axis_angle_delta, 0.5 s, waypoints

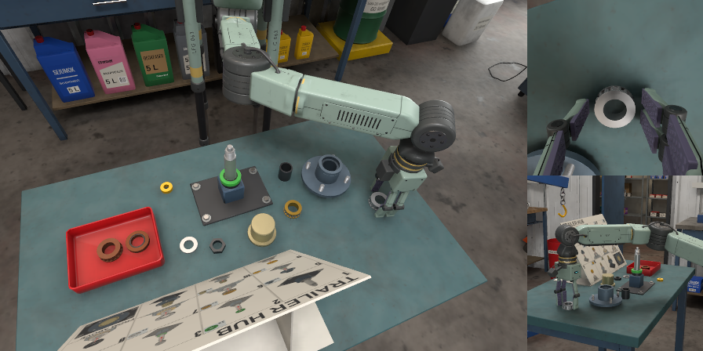R 765 291 22, 0 0 -100, 100 -3 0, 60. Base. Camera 1107 -88 642, -57 14 -81, 15 99 7

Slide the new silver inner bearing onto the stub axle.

position: 0.0 0.0 0.0; rotation: 0.05 -0.17 0.98 0.5; gripper: 3.4
base: 0.0 0.1 0.0
